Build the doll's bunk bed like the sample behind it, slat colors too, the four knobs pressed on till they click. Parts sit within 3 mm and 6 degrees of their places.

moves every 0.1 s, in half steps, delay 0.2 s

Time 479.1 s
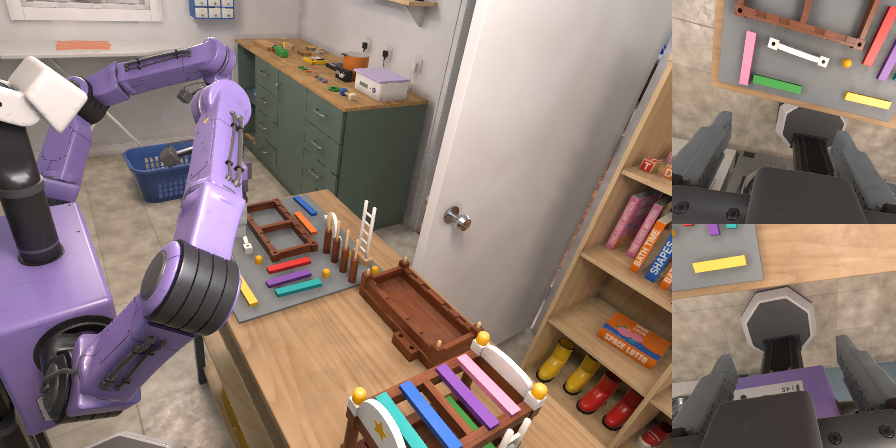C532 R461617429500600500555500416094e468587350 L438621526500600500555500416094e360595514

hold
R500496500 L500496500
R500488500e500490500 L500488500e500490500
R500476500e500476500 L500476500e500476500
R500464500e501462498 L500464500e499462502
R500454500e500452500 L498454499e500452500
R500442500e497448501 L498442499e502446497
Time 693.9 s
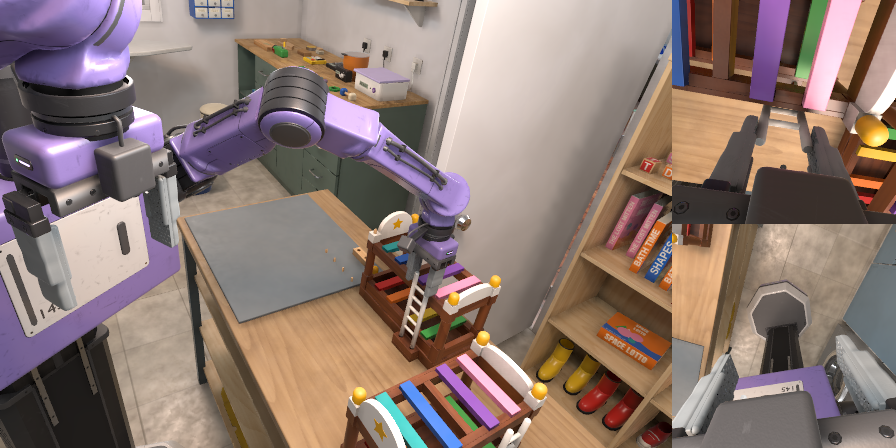C532 R459566331500600500450500414094e391536289 L561649431501600500552499414049e492552407

L500520500
L500512500
hold
hold
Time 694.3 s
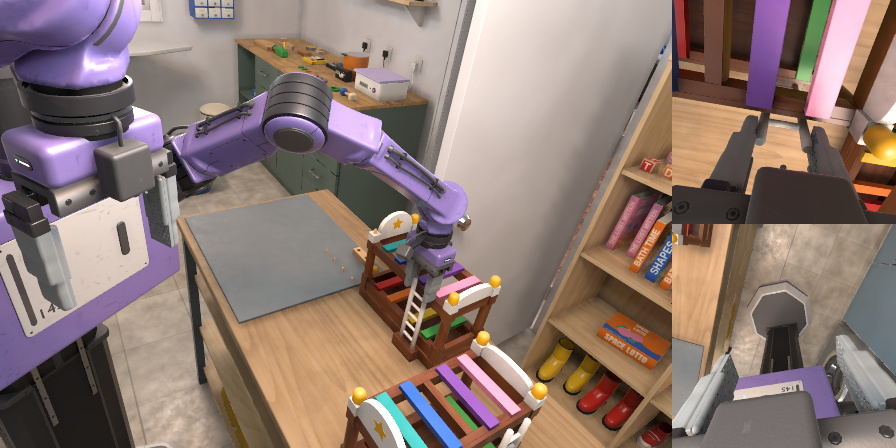C532 R459566331500600500450500414094e391536289 L561654431501600500552499414049e494554407

hold
L500500500500500500511
hold
hold
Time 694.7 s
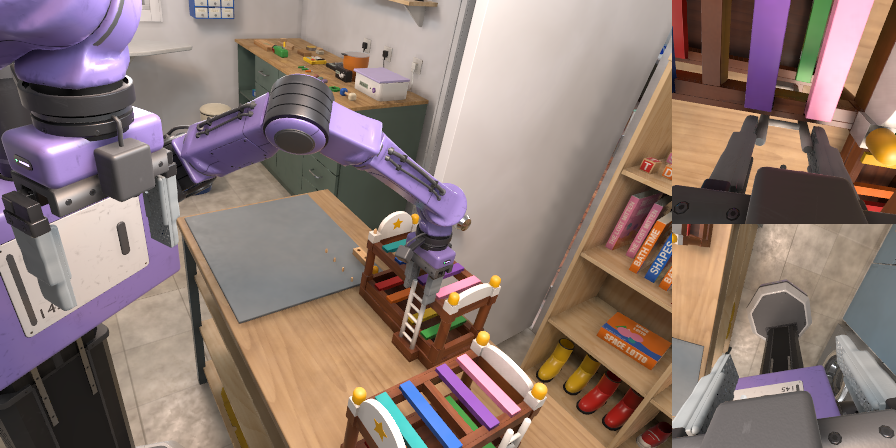C532 R459566331500600500450500414094e391536289 L561654431501600500552499414051e494554407

hold
L500496500
L500488500
L500476500
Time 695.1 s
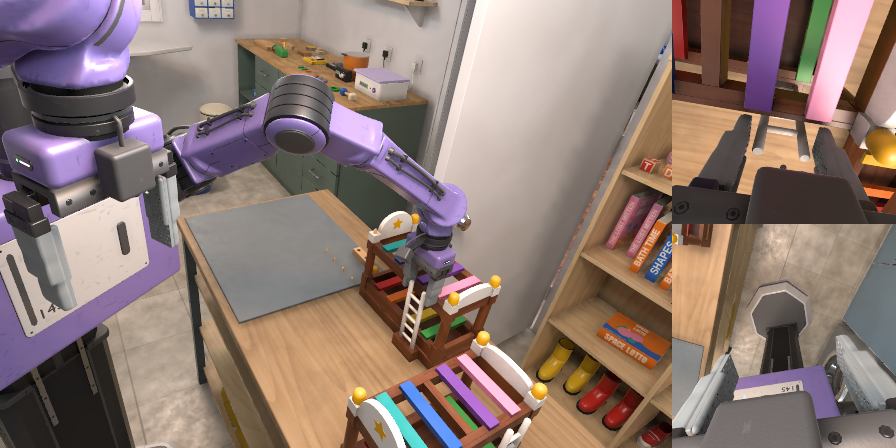C532 R459566331500600500450500414094e391536289 L561654431501600500552499414060e494554407

L500460500
L496450514501506498500
L490444541499516497500e482468515
L481446572499526497500
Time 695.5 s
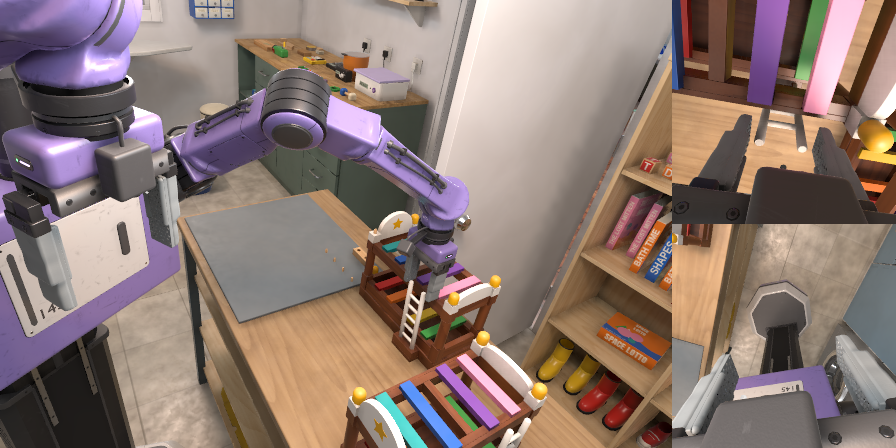C532 R459566331500600500450500414094e391536289 L561650431501600500552499414060e493553407

L472452600499534497500
L462460614500540496481
L451466620500542496500
L436470613500542496500e475456559
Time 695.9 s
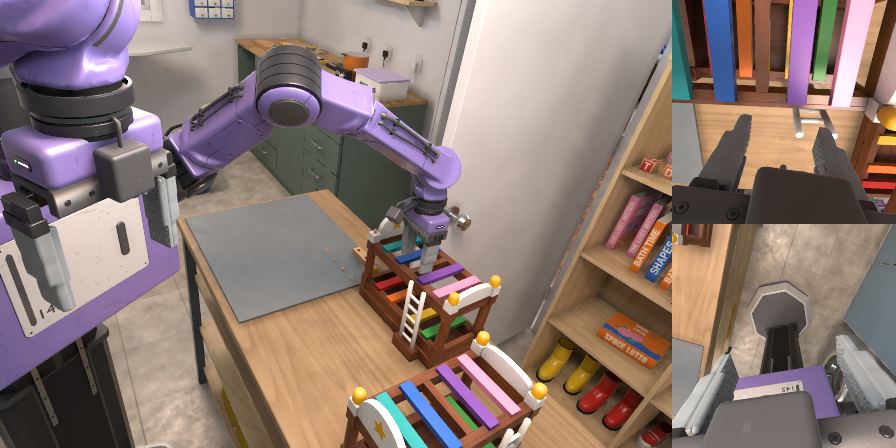C532 R459566330500600500449500414094e391536289 L558640444503600499537498407060e490546412

L424474606500542496500e468456555
L415482599500542496500e462458554
L408492595500542496500e459460559
L413510595502542497500
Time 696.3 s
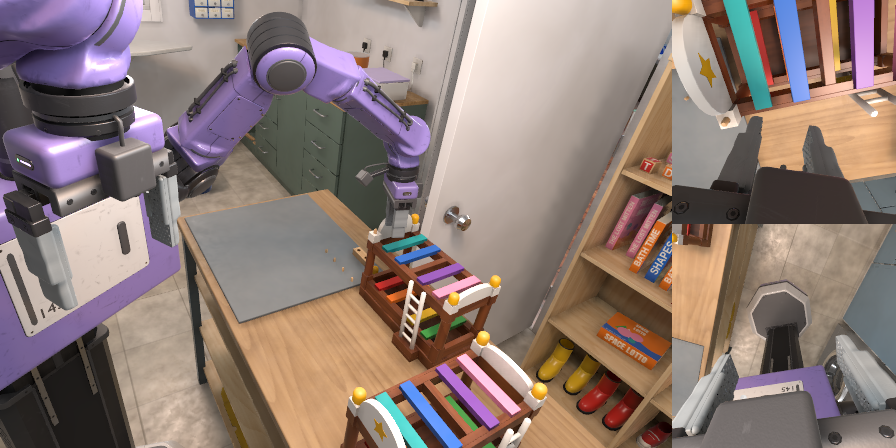C532 R459566331500600500450500414094e391536289 L547635464506600498511497401041e485538423

L428532597502542497500
L461556595502542497500
L503576590500542496500
L539592580500542496500
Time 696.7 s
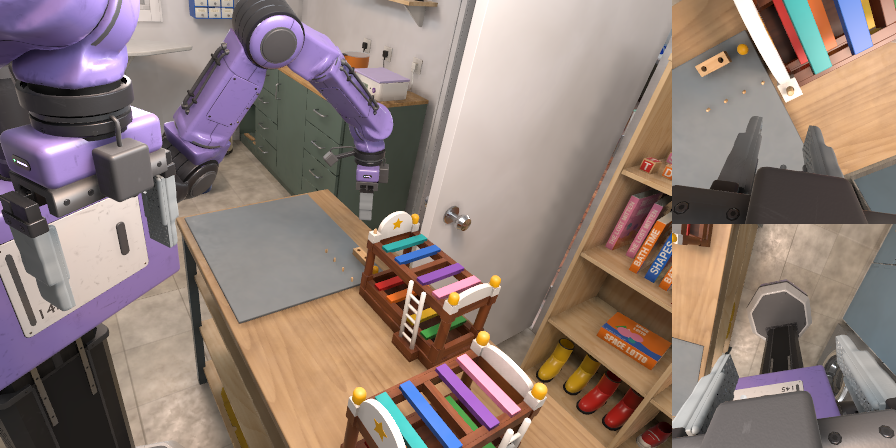C532 R459566331500600500450500414094e391536289 L532637481508600496485497401041e479532435

L559602566500542496500
L564608553503540495500
L559614541501540494500e558592575
L549618531501540494500
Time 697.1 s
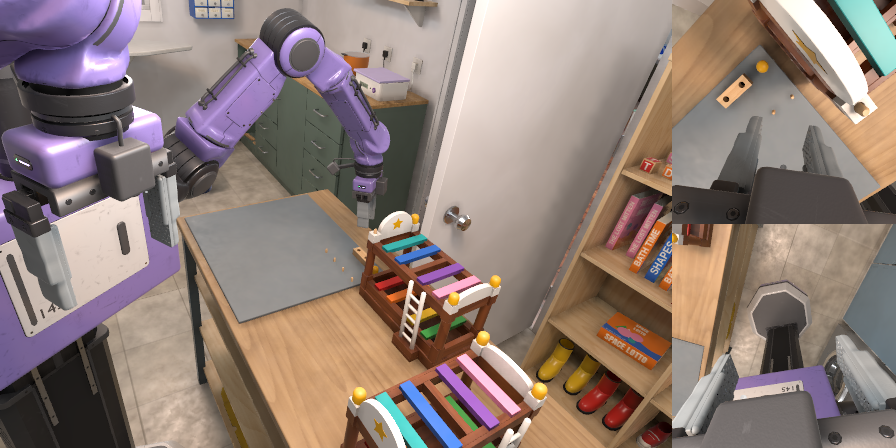C532 R459566331500600500450500414094e391536289 L538654495508599493460497408041e487540455

L536620521501540494500
L525610512501536494500
L516590509501528494500
L509560505500518496500
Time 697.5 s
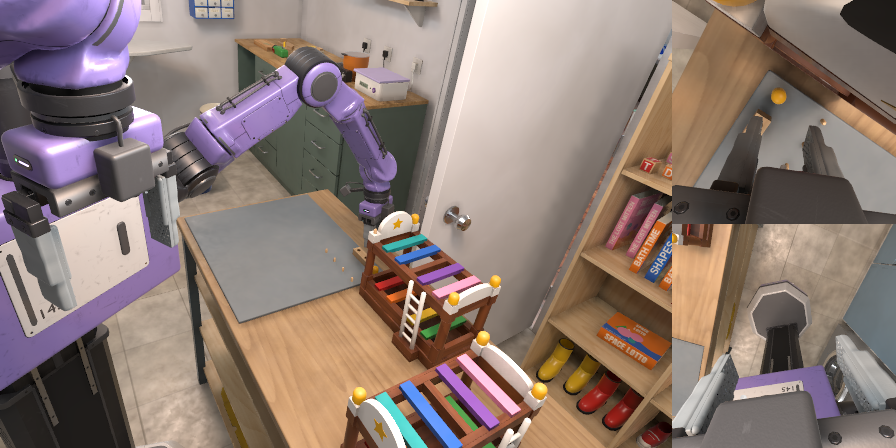C532 R459566331500600500449500414094e391536289 L546675500509599491439498421041e496556468

L504528500
hold
L501498498501500498500
hold
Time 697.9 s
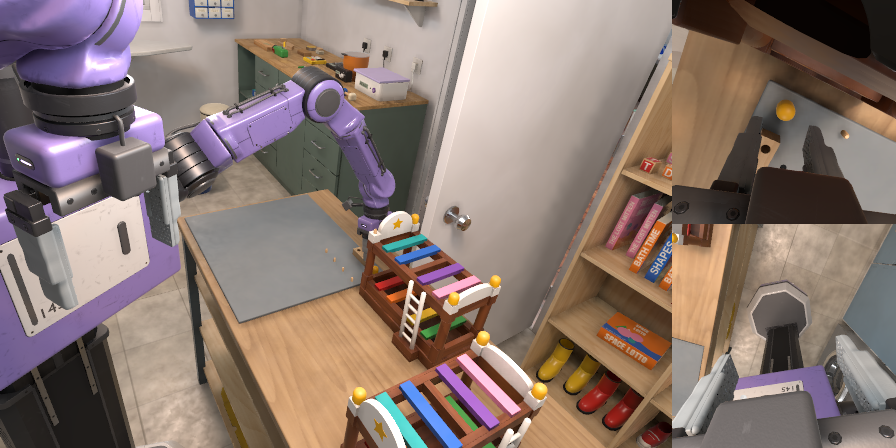C532 R459566331500600500450500414094e391536289 L547685501510599490430499428041e499566474

L500500500
hold
L502506497
L508514491
L511528488
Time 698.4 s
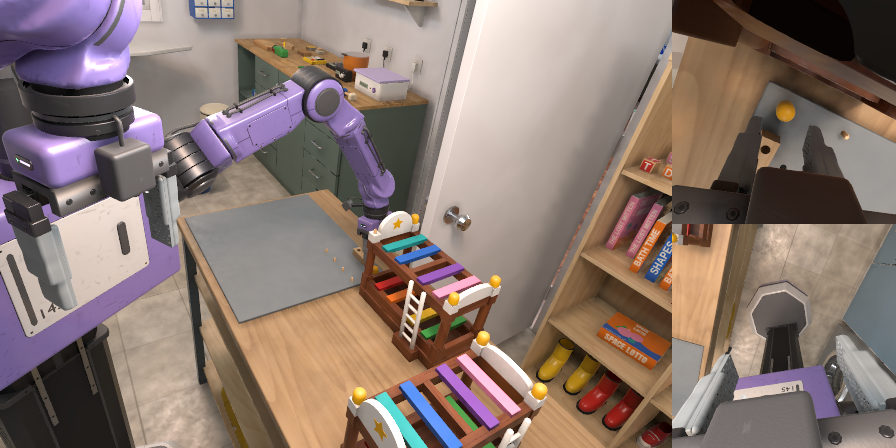C532 R459566331500600500450500414094e391536289 L547685501510599490430500428041e499566474

L511542488
L508548493
L504544498
L500530500
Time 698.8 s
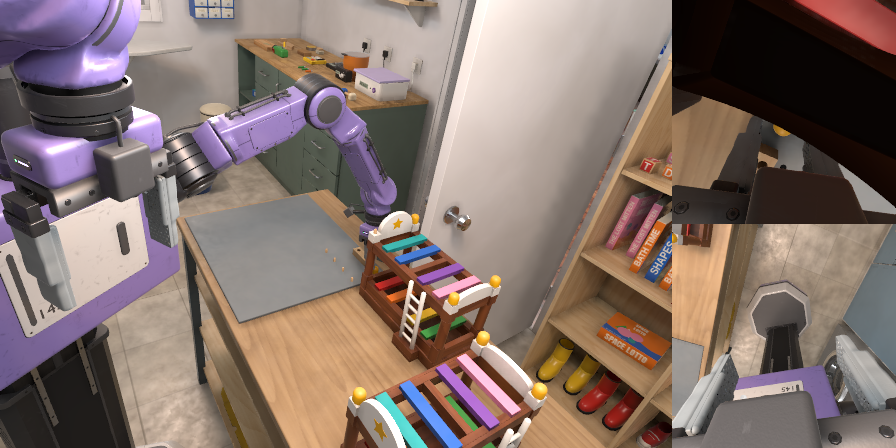C532 R459566331500600500450500414094e391536289 L549690499510599490430500428041e500570474

L500516500
hold
hold
L498500499500500500470
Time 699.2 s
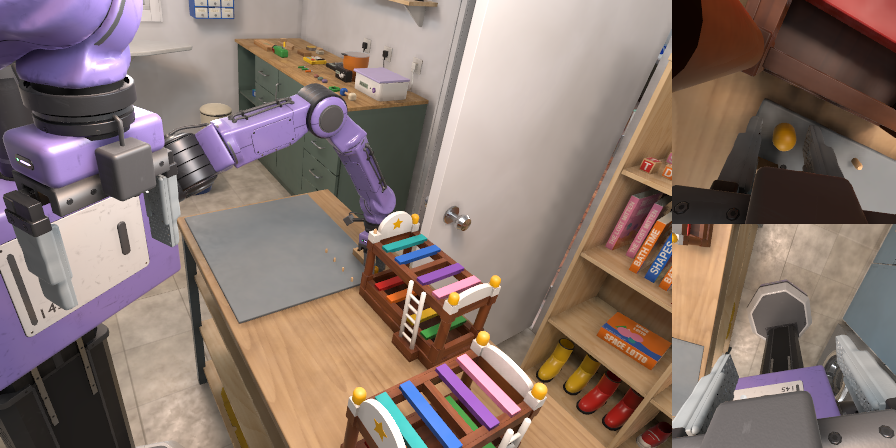C532 R459566331500600500450500414094e391536289 L550696499510599490430500428041e501575475

hold
hold
hold
hold
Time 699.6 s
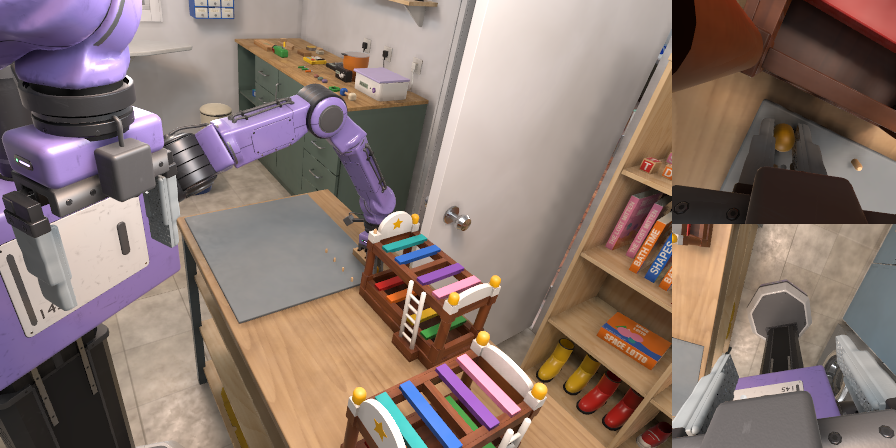C532 R459566331500600500450500414094e391536289 L549696499510599490430500428020e501575475

hold
L500492500
L500482500
L494466499500490500500
L484452500500480500500
L468438500500468500500
L451430501499460502500
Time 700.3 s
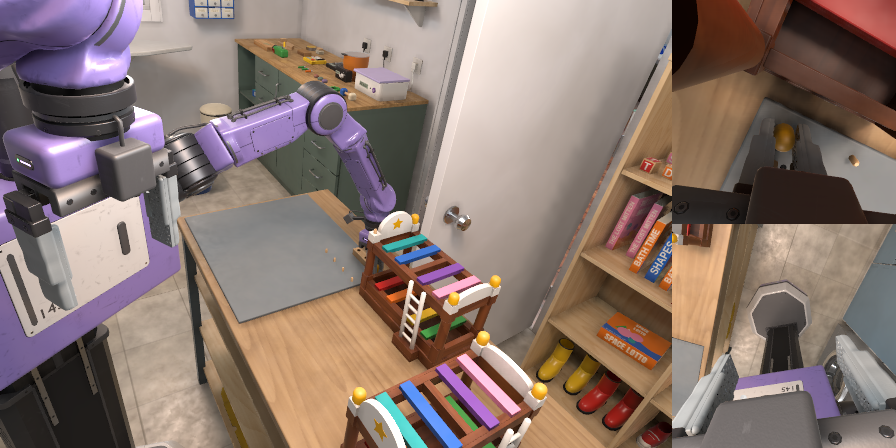C532 R459566331500600500450500414094e391536289 L549693499511599490431500427020e501572475

L438428503499454502500e472418468
L432430502499452502500
L431432499501452503500
L431432495499454502500
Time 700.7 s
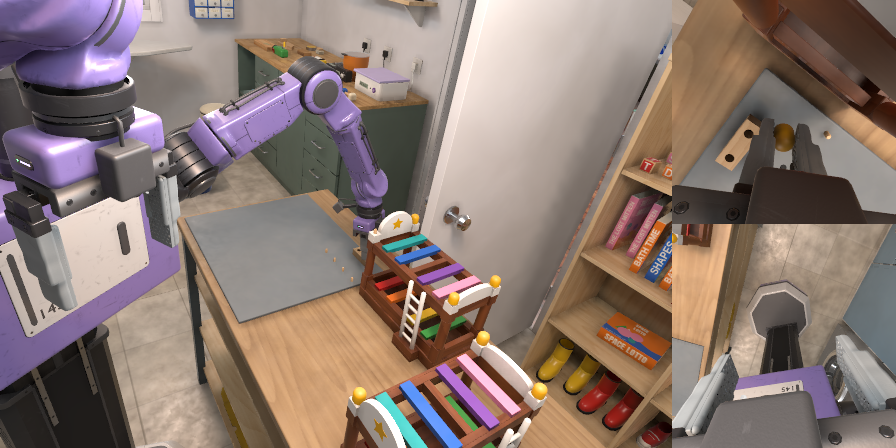C532 R459566331500600500449500414094e391536289 L542681499513599492449500414020e497559471

L437430489499454502500
L443426483500454500500
L459420474500454500500
L479418465499454502500
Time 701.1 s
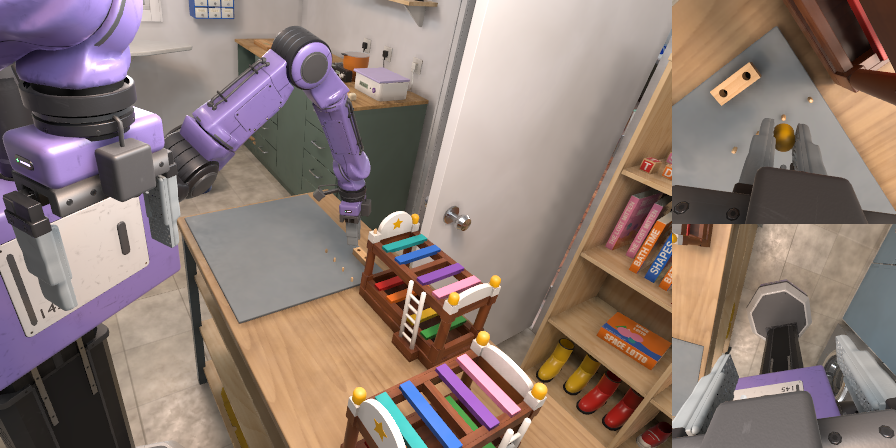C532 R459566331500600500450500414094e391536289 L530669498514599496476500403020e490546464

L505420456499454502500
L525426450499454502500
L543434446499454502500
L553442445499454502500
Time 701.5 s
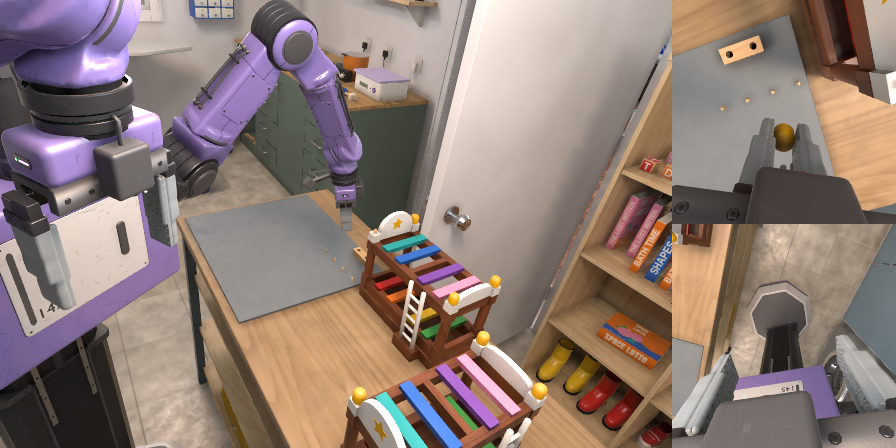C532 R459566331500600500450500414094e391536289 L525655493515599501505500400020e484536450

L559450446499454502500e511514405
L561460447500456500500e514520416
L553476457500462500500e515522439
L539492469500472500500e512518463
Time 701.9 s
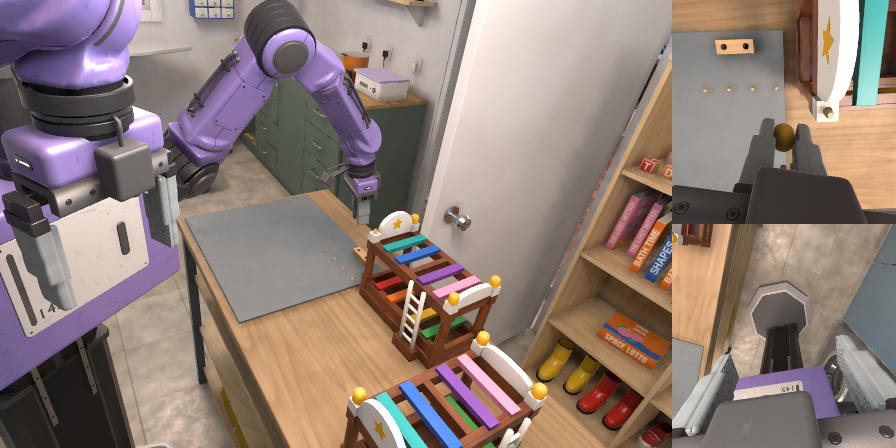C532 R459566331500600500450500414094e391536289 L533644483513599505533500406020e484535432

L521500484e509512484
L507502495498494499500e503504495
L500500500
hold
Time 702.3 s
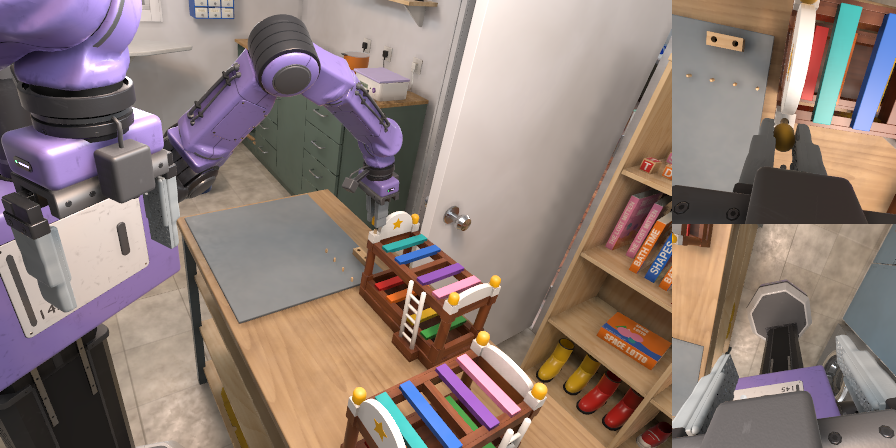C532 R459566330500600500450500414094e391536289 L541641477512599507551500414020e486539423

hold
L500510500
L500518500
L500524500
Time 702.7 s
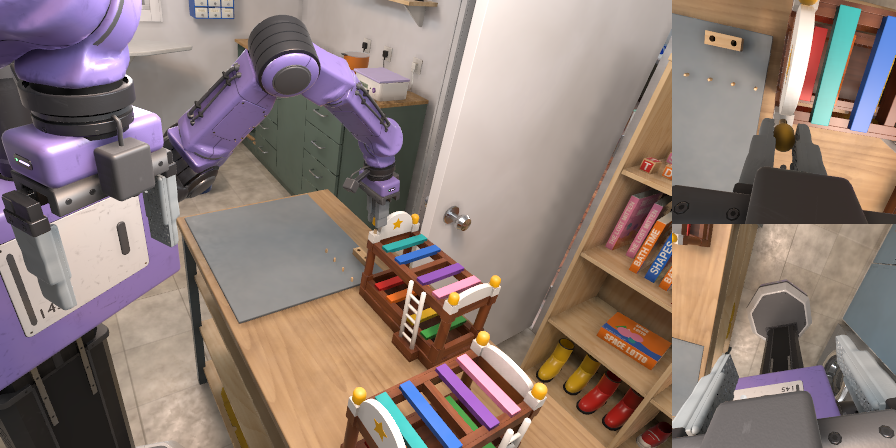C532 R459566331500600500450500414094e391536289 L541641477512599507551500414020e486539423

L500520500
L500516500
L500514500
L500512500
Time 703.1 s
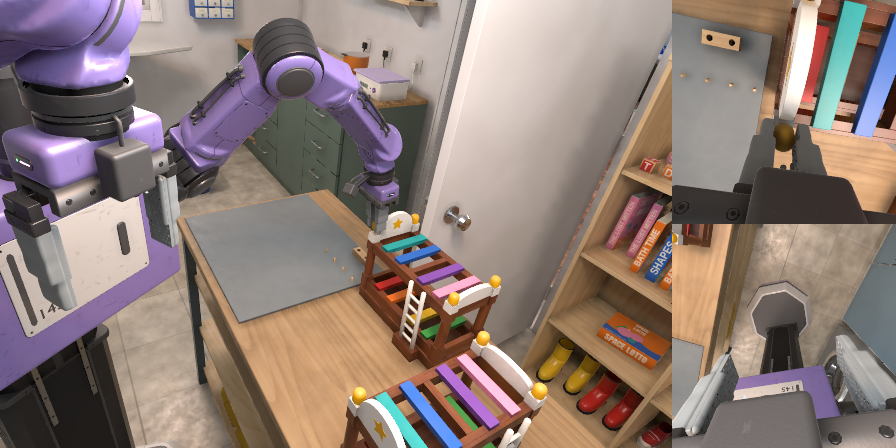C532 R459566331500600500450500414094e391536289 L541644477512599507551500414020e488540424

L500510500500500500510
hold
hold
hold
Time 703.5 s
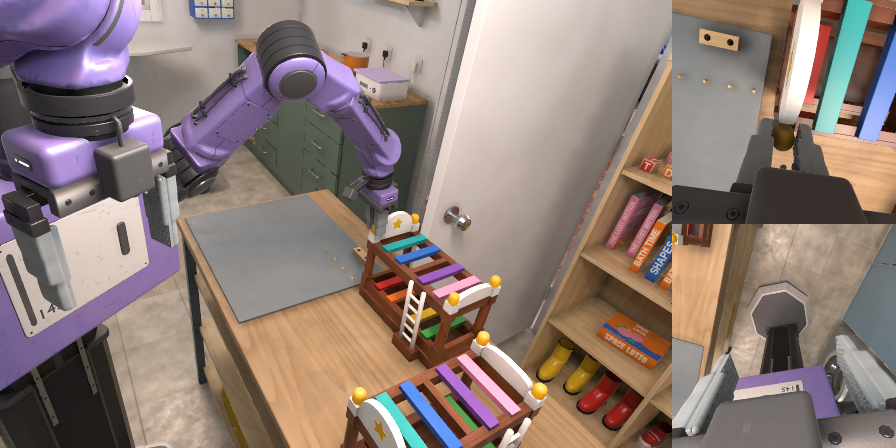C532 R459566331500600500450500414094e391536289 L541646477512599507551500414030e489540425

L500496500
L500480500
L500464500
L500462500
L498472499
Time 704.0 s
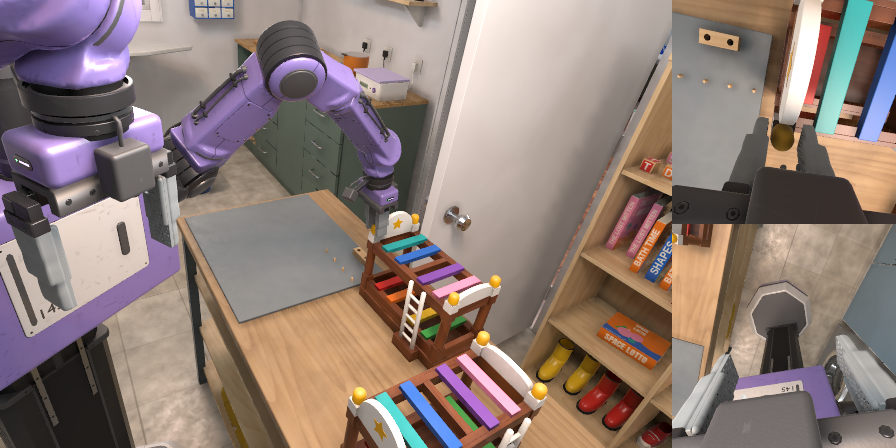C532 R459566331500600500450500414094e391536289 L541646477512599507551500414030e489540425

L498486499
L500494500
hold
L500500500500500500470
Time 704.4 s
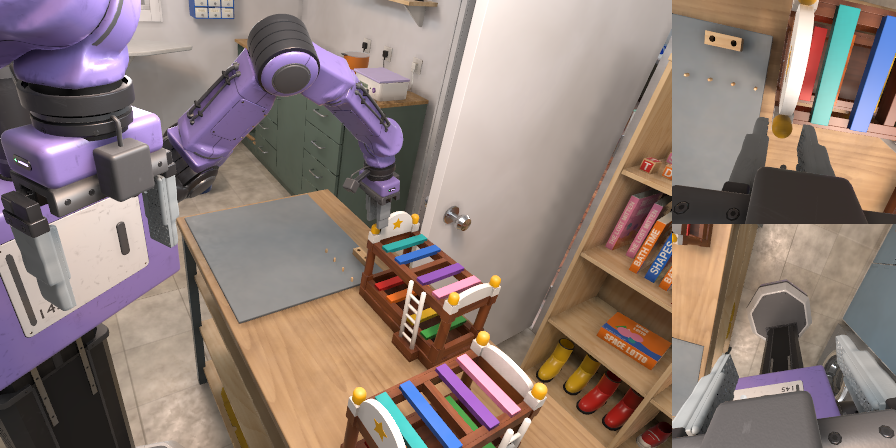C532 R459566331500600500450500414094e391536289 L541640477512599507551500414030e486538424

hold
hold
L500500500
hold
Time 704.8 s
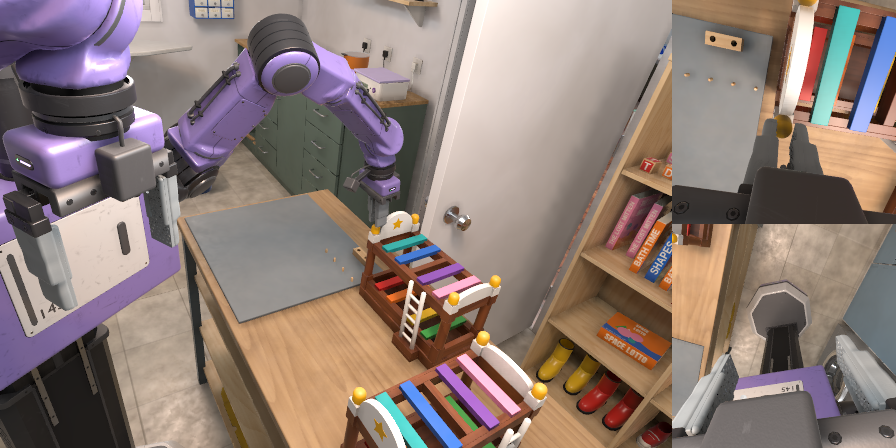C532 R459566331500600500450500414094e391536289 L541640477512599507551500414000e486538424

L500506500
L500512500
L500516500
L500518500
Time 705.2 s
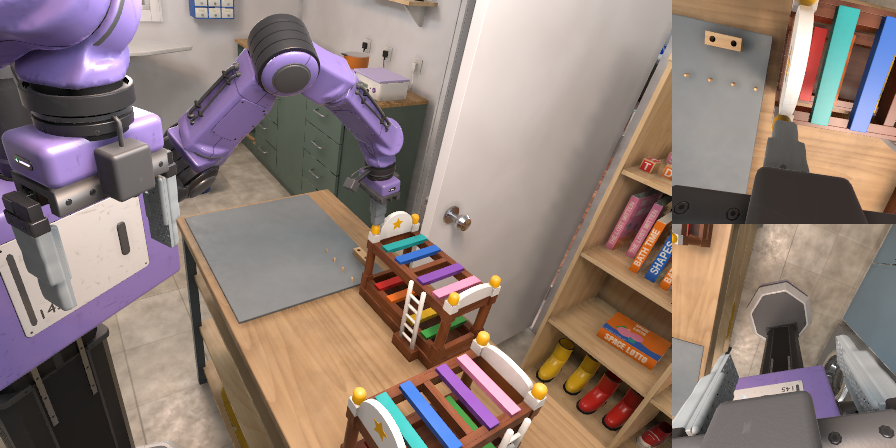C532 R459566331500600500450500414094e391536289 L541641477512599507551500414000e486538424

L500520500
L500524500
L500526500
hold
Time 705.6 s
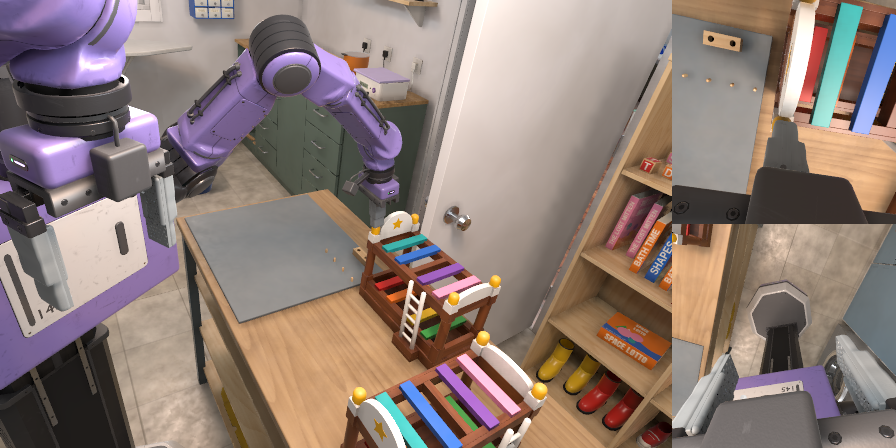C532 R458566330500600500449500414094e391536289 L541642477513599507551500414000e487539424

L501516503e506508494
L502506504e502504492
L502496504
L502488501500500500532
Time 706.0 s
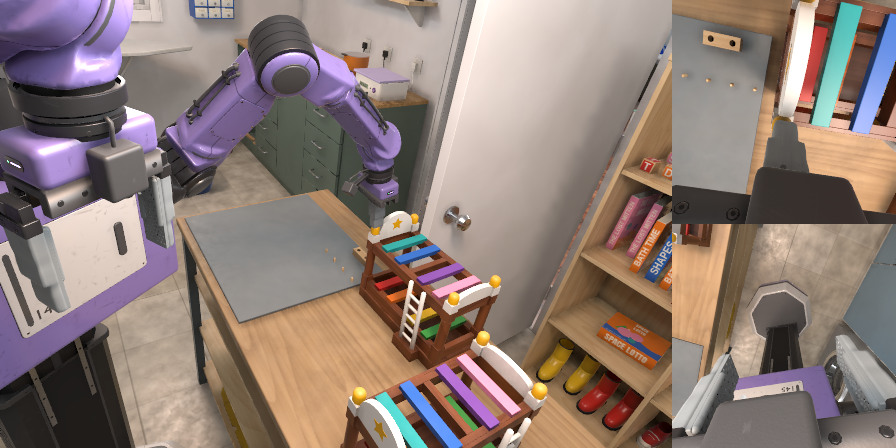C532 R458566330500600500450500414094e391536289 L541642477513599507551500414000e487539424

hold
L498490499
hold
L500500500
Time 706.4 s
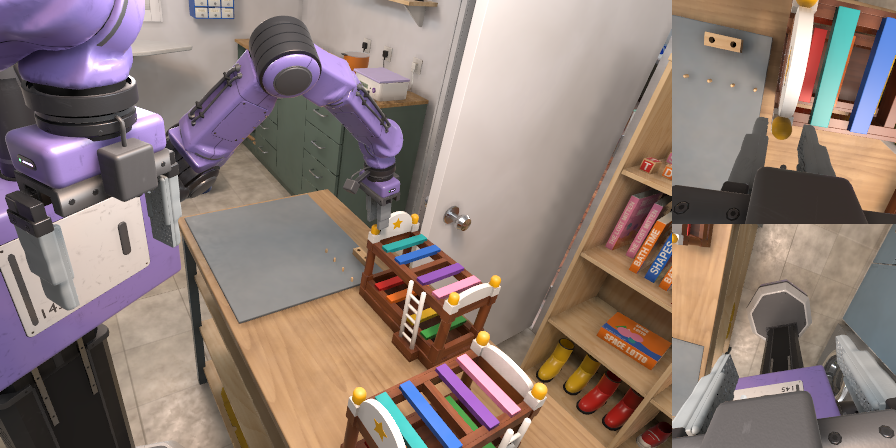C532 R459566331500600500450500414094e391536289 L541641477513599507551500414032e486539423

L502516501
L500530500
L500536500
L498530499
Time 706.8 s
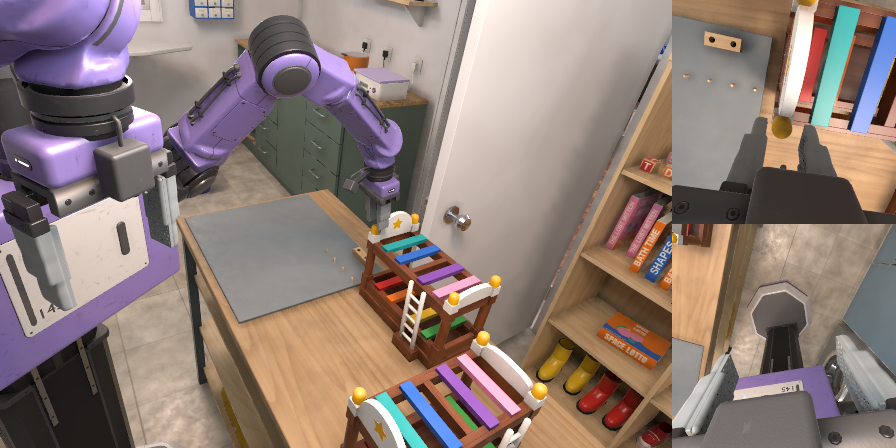C532 R459566331500600500449500414094e391536289 L541642477513599507551500414032e487539423

L500518500
hold
hold
L500500500500500500479
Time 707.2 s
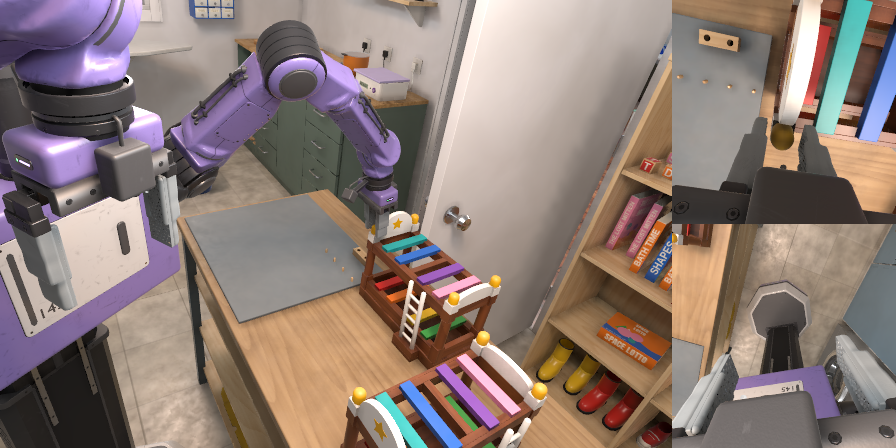C532 R459566331500600500450500414094e391536289 L541647477513599507551500414032e489540425

hold
hold
hold
L500498500
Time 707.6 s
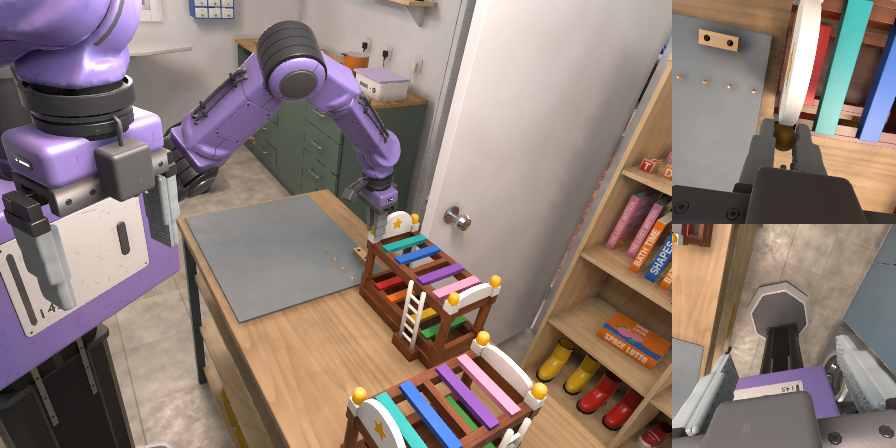C532 R459566331500600500450500414094e391536289 L541647477513599507551500414020e489540425

L500494500
L500490500
hold
hold
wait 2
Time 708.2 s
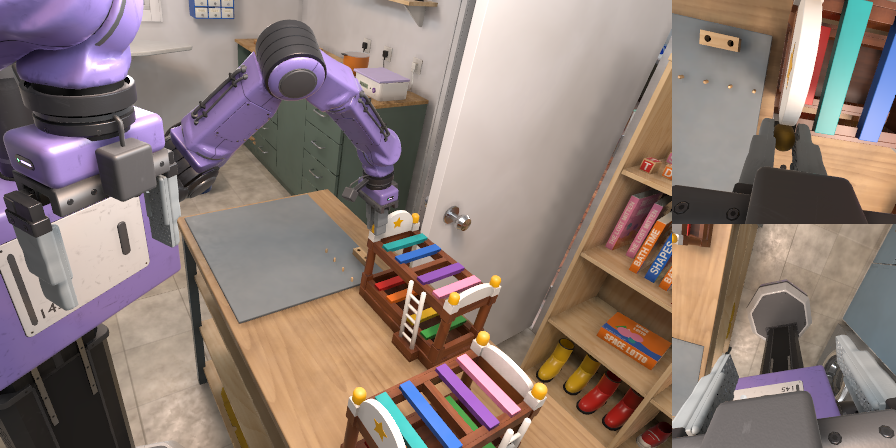C532 R459566331500600500450500414094e391536289 L541646477513599507551500414020e489540425

L500500500
L500504500
hold
L498502499500500500511
hold
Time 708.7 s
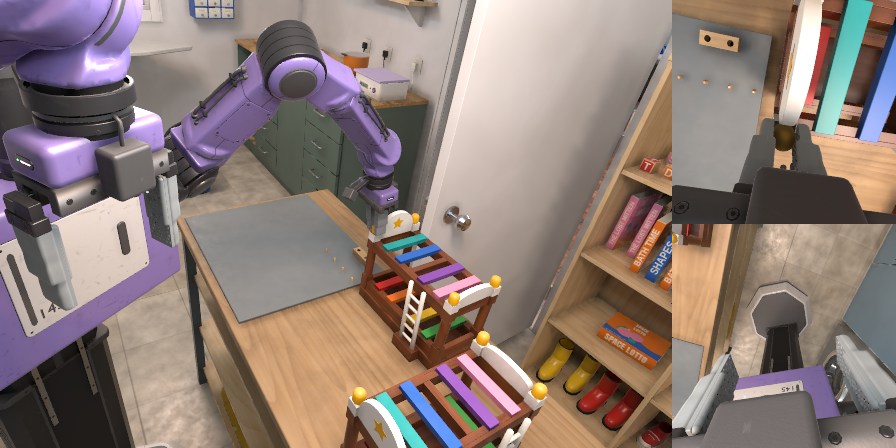C532 R459566331500600500450500414094e391536289 L541646477512599507551500414020e489540425

hold
hold
L500498500
L500494500
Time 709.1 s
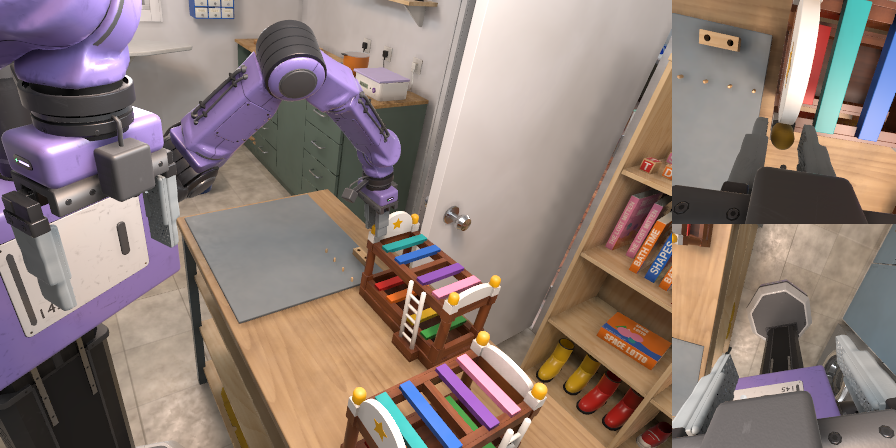C532 R459566331500600500450500414094e391536289 L541646477513599507551500414031e489540425

L500484500
L500470500
L500458496
L507456481499500502500
L514466460
